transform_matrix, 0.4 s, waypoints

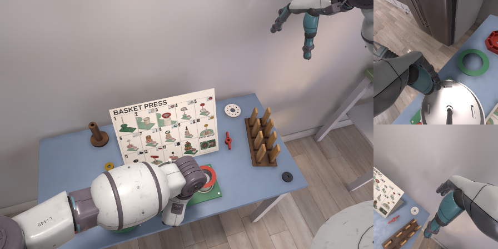R 656 -371 533, 0 0 -100, 100 0 0, 119, tips 21 -14 152, 30 130 154, 6 130 155. L 491 142 123, 41 -10 -90, 75 -53 40, 0, tips 22 -45 154, 30 -65 155, 5 -66 154. Base. Camera 248 231 1018, 48 -28 -83, -48 -88 3
right matrix: 0.000 1.000 0.002 0.656 1.000 0.000 0.003 -0.371 0.003 0.002 -1.000 0.533; gripper: 0.119; thumb: 0.021 -0.014 0.152; index: 0.030 0.130 0.154; middle: 0.006 0.130 0.155
left matrix: 0.518 0.749 0.414 0.491 0.843 -0.528 -0.100 0.142 0.144 0.401 -0.905 0.123; gripper: 0.000; thumb: 0.022 -0.045 0.154; index: 0.030 -0.065 0.155; middle: 0.005 -0.066 0.154
base: 0.000 0.000 0.000

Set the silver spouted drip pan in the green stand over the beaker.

left matrix: 0.518 0.746 0.418 0.491 0.843 -0.527 -0.103 0.142 0.144 0.406 -0.902 0.122; gripper: 0.004; thumb: 0.022 -0.042 0.152; index: 0.030 -0.069 0.154; middle: 0.006 -0.071 0.154
